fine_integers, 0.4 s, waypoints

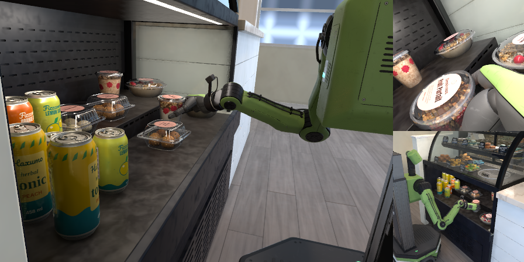R 549 -322 581, 79 37 -48, 42 -91 0, 67, tips 16 6 125, 21 89 126, 4 88 125, -13 85 122. Camera 219 585 824, 24 -92 -30, -96 -27 6
54876,-32240,58140,-24731,-5458,-14587,6750,1587,594,12520,2101,8911,12574,422,8777,12548,-1257,8540,12158

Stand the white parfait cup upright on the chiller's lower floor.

54670,-32355,58130,-24742,-5442,-14607,7133,1572,341,12512,2062,9165,12610,411,9000,12557,-1257,8837,12159
